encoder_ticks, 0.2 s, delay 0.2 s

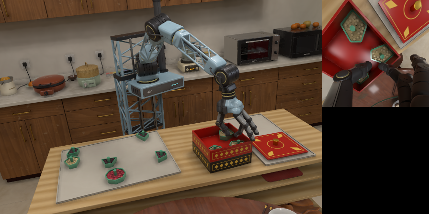R joints 19 50 27 74 -21 56 -16, 894 -39 155, 9 4 -99, 90 43 10, 17, tips 0 -21 176, 30 101 173, 0 19 178, -30 100 174. Torso joints 483. Base. Camera 1674 -870 782, -79 47 -39, 54 84 -9
2262,2612,2350,2894,1810,2682,1863,17,0,-21,176,30,101,173,0,19,178,-30,100,174,483,0,0,2048

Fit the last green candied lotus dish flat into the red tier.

2359,2550,2356,3007,1825,2640,1853,20,0,-23,176,30,124,157,0,21,178,-30,121,160,483,0,0,2048
